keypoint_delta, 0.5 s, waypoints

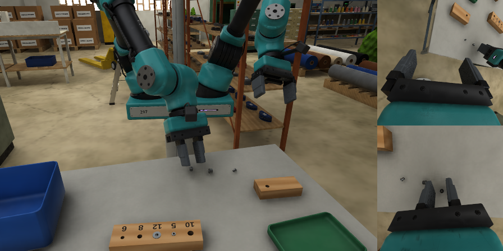R 6 332 511, 19 85 -50, -93 -1 -37, 27. L 237 233 682, -2 73 -69, -93 -27 -26, 94. Camera 369, 0 43 90, 100 1 0

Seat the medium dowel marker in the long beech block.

R499511500493499497510500503
